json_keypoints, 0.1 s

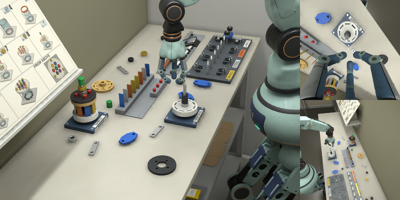R 380 13 179, -1 1 -100, 28 96 0, 20, tips 0 -18 147, 16 9 147, -15 9 147. Base. Camera 636 1422 977, -10 -84 -52, -99 15 -4
{"arm": {"points": [380.4, 12.0, 299.0, 373.8, -6.4, 178.9, 385.2, 32.0, 179.1], "thumb": [0.0, -18.2, 146.7], "index": [15.8, 9.0, 147.0], "middle": [-15.3, 9.0, 146.6]}, "base": [0.0, 0.0, 0.000]}

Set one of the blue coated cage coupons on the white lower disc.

{"arm": {"points": [390.9, -46.1, 287.0, 383.7, -65.5, 167.2, 397.1, -27.8, 166.9], "thumb": [0.0, -17.4, 146.9], "index": [15.8, 8.8, 147.0], "middle": [-15.2, 9.0, 146.7]}, "base": [0.0, -0.2, 0.000]}
